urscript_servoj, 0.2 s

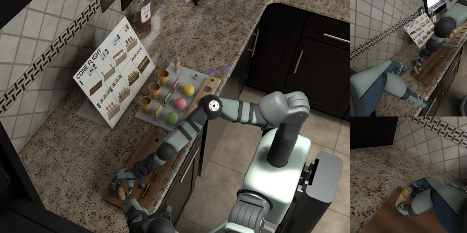R joints 110 -18 67 67 47 10 8, 538 222 71, 0 42 -91, 100 1 1, 32, tips 13 17 104, 17 62 105, 3 61 105, -10 62 102. L joints 167 81 57 107 84 -37 -63, 382 332 258, -14 -39 -91, -94 33 0, 81, tips 13 10 103, 18 -89 104, 3 -90 105, -11 -90 102. Torso joints 737. Base. Camera 64 819 1506, 25 -56 -79, -90 -43 2
servoj([1.9166, -0.3103, 1.1723, 1.1776, 0.8209, 0.1762, 0.1384]) # right
rq_move(153) # right
set_thumb([0.013, 0.017, 0.104]) # right
set_index([0.017, 0.062, 0.105]) # right
set_middle([0.003, 0.061, 0.105]) # right
set_ring([-0.010, 0.062, 0.102]) # right
servoj([2.9108, 1.4168, 0.9881, 1.8646, 1.4677, -0.6386, -1.1046]) # left
rq_move(0) # left
set_thumb([0.013, 0.010, 0.103]) # left
set_index([0.018, -0.089, 0.104]) # left
set_middle([0.003, -0.090, 0.105]) # left
set_ring([-0.011, -0.090, 0.102]) # left
set_torso([0.737])
set_base([0.000, 0.000, 0.0000])

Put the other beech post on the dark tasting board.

servoj([1.9529, -0.2939, 1.1939, 1.1923, 0.8410, 0.1526, 0.1422]) # right
rq_move(143) # right
set_thumb([0.013, 0.015, 0.105]) # right
set_index([0.017, 0.063, 0.105]) # right
set_middle([0.003, 0.063, 0.106]) # right
set_ring([-0.010, 0.064, 0.102]) # right
servoj([2.9117, 1.4175, 0.9886, 1.8660, 1.4680, -0.6383, -1.1038]) # left
set_base([0.000, 0.000, 0.0002])
